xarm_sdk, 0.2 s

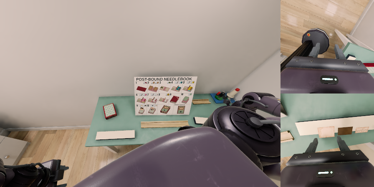R 74 -593 863, 0 0 -100, -56 -83 0, 66. L 252 281 919, 0 0 -100, 98 -19 0, 50. Base. Head -29 52. Camera 118 -37 1483, 54 -30 -78, -48 -88 0
right.set_servo_cartesian([73.7, -593.2, 862.8, 179.7, 0.1, -33.7])
right.set_gripper_position(508)
left.set_servo_cartesian([251.6, 281.3, 919.4, -179.8, 0.0, 79.0])
left.set_gripper_position(386)
base.move(0.0, 0.0, 0.0)
head.move(-28.5, 51.6)

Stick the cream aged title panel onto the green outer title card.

right.set_servo_cartesian([75.9, -591.1, 847.0, 179.8, 0.1, -33.8])
left.set_servo_cartesian([251.7, 281.3, 919.4, -179.8, -0.1, 79.0])
base.move(0.0, -0.1, 0.0)
head.move(-28.4, 51.6)
